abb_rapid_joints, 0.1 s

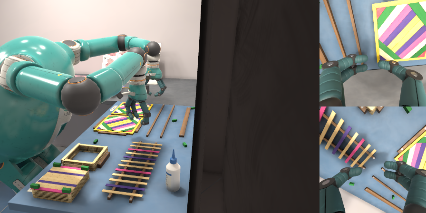R joints 96 66 -55 118 93 -99 -51, 449 -169 893, 1 0 -100, -55 83 0, 45, tips 0 -32 129, 12 31 130, -12 31 130. L joints 102 72 -68 108 -86 89 -141, 497 213 872, 0 0 -100, -93 36 0, 20, tips 0 20 130, 12 -18 131, -12 -18 131. Torso joints 387. Base. Camera 522 -1040 1272, 1 94 -34, 100 -1 0
T_ROB_R: MoveAbsJ [96.0,66.3,-54.8,117.7,92.7,-98.7,-50.5], vmax, fine, tool0;
T_ROB_R: g_MoveTo 45.2;
T_ROB_R: Set_thumb [0.0,-31.5,129.4];
T_ROB_R: Set_index [11.5,30.6,130.2];
T_ROB_R: Set_middle [-11.5,30.9,130.3];
T_ROB_L: MoveAbsJ [101.9,71.9,-68.3,108.2,-86.0,89.1,-141.3], vmax, fine, tool0;
T_ROB_L: g_MoveTo 20.4;
T_ROB_L: Set_thumb [0.0,19.5,129.8];
T_ROB_L: Set_index [11.5,-17.7,130.8];
T_ROB_L: Set_middle [-11.5,-18.3,131.0];
Set_torso [386.8];
Set_base [0.0,0.0,0.0];

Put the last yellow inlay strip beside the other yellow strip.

T_ROB_R: MoveAbsJ [95.8,70.7,-54.7,112.8,93.4,-98.2,-59.3], vmax, fine, tool0;
T_ROB_R: g_MoveTo 44.8;
T_ROB_R: Set_thumb [0.0,-32.1,129.7];
T_ROB_R: Set_index [11.5,30.3,130.2];
T_ROB_R: Set_middle [-11.5,30.7,130.2];
T_ROB_L: MoveAbsJ [101.9,71.9,-68.3,108.1,-86.0,89.1,-141.3], vmax, fine, tool0;
T_ROB_L: g_MoveTo 20.7;
T_ROB_L: Set_thumb [0.0,19.1,129.8];
T_ROB_L: Set_index [11.5,-17.0,130.8];
T_ROB_L: Set_middle [-11.5,-17.9,131.0];
Set_base [-0.1,-0.1,0.0];
